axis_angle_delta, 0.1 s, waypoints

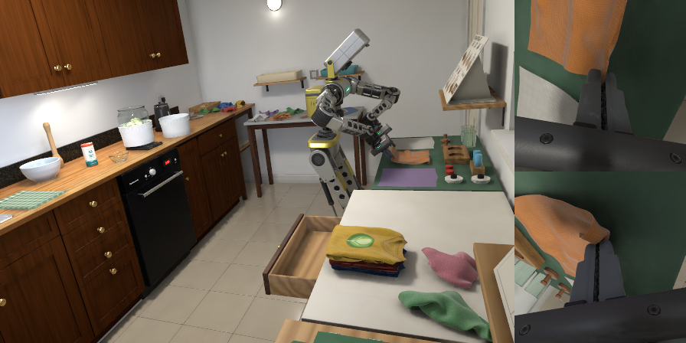R 364 -240 845, 53 39 -76, -81 -3 -58, 2. L 357 -41 845, 64 -12 -76, -77 -3 -64, 2. Base. Camera 567 -2294 1501, -41 86 -31, 91 39 -14

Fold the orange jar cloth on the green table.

right position: -0.4 -0.1 -0.4; rotation: -0.82 0.11 -0.57 0.3; gripper: 0.0
left position: -0.5 0.0 -0.3; rotation: 0.14 0.96 0.23 0.9; gripper: 0.0
base: 0.0 0.0 0.0
